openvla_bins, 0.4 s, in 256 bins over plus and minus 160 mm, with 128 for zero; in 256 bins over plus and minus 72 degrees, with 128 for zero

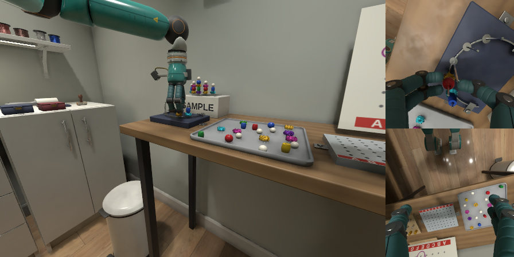R 169 -153 92, 0 96 28, -70 -20 68, 126, tips 0 -75 146, 12 74 147, -12 74 147. L -45 -53 475, 1 96 29, 15 -29 95, 19, tips 0 20 130, 12 -17 130, -12 -17 131. Base. Camera 924, 0 -96 -28

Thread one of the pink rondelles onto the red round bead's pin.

128 128 128 128 128 128 255 128 128 128 128 128 128 128 128 128 130 111 121 128 130 128 46 128 129 127 128 126 128 128 126 128 128 128 128
